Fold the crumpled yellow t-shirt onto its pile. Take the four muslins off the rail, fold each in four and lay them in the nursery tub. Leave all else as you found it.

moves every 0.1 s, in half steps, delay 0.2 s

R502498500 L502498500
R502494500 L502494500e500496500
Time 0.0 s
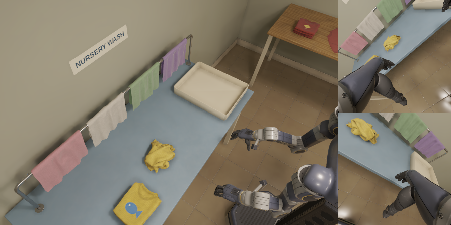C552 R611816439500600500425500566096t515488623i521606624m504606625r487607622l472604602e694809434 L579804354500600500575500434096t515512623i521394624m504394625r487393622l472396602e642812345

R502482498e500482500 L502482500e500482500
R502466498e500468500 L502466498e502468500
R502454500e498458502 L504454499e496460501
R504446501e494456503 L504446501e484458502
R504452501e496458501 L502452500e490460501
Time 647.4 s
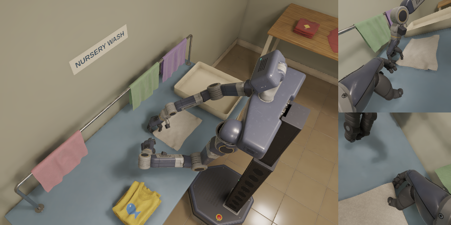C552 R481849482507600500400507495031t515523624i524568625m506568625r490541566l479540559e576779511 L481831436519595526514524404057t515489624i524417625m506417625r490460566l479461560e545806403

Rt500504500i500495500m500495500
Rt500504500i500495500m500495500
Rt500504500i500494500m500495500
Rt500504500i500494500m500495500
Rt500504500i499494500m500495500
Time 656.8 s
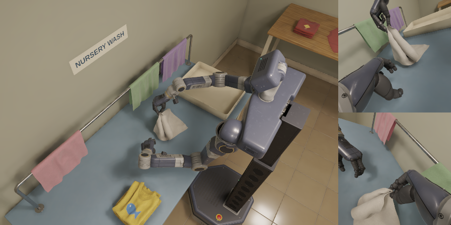C552 R487802484497599486400496493000t514538625i526548625m506545623r490543556l478542551e583770529 L481831436519595526514524404057t515489624i524417625m506417625r490460566l479461560e545806403

hold
hold
R497500481498506500500 L490492483499498496500
R491502464498512500500 L480488467499496492500
R490502456498514500500 L475486462499496490500
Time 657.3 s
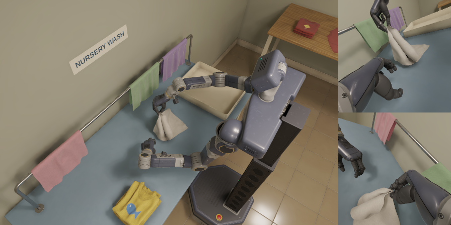C552 R487802483497599485400496495000t514538625i526548625m506545623r490543556l478542551e582770528 L480830434520594526515523404057t515489624i524417625m506417625r490460566l479461560e543805403

R490502454498514500500 L475488464499496490500
R490502456496514501500e477496477 L476488466497494490500
R492502458496514501500e477494477 L478490467497494490500
R492500458496514501500 L480492469499494490500
R492500458496514501500 L480492471499494492500
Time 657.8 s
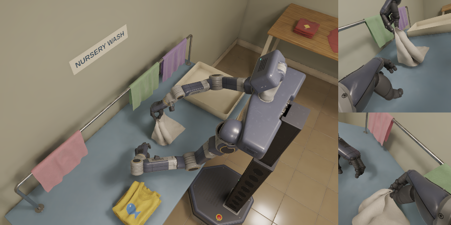C552 R483803471495598483400497508000t514538625i526548625m506545623r490543556l478542551e576770521 L473828424529592526522520404057t515489624i524417625m506417625r490460566l479461560e533801401

R494502457496514501500 L480494469499494492500
R494502457494514501500 L482496469499496490500
R494502459494514501500 L482496471499494490500
R496500459494514503500 L482494473499494492500
R496500457494514503500 L482496473499494492500
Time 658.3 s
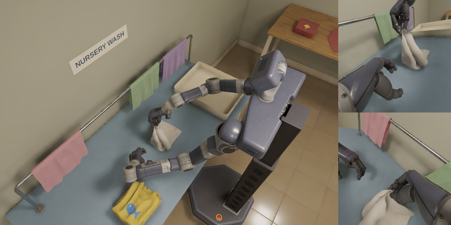C552 R480804459492597479402497522000t514538625i526548625m506545623r490543556l478542551e571770513 L467826416536589528529518406057t515489624i524417625m506417625r490460566l479461560e525796397

R497502461496514501500e482494471 L485498476499494492500
R499500476 L492498485
hold
hold
hold
